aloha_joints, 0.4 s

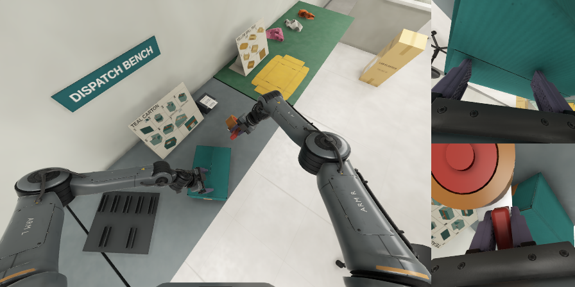R joints 75 11 -102 31 -60 36 -28, 632 -105 212, -6 54 -84, -61 -68 -40, 26. L joints 63 41 -107 109 -28 -21 66, 379 43 152, 16 -51 -85, 96 29 0, 94. Torso joints 674. Base. Head 0 64. Camera 222 0 916, 44 0 -90, 0 -100 0
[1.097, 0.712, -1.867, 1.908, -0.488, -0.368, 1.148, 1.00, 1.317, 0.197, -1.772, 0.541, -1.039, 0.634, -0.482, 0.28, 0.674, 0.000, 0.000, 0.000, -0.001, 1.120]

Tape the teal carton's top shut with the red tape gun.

[1.090, 0.708, -1.871, 1.901, -0.486, -0.373, 1.147, 1.00, 1.334, 0.100, -1.781, 0.317, -1.041, 0.989, -0.138, 0.00, 0.674, 0.000, 0.000, 0.000, -0.001, 1.120]
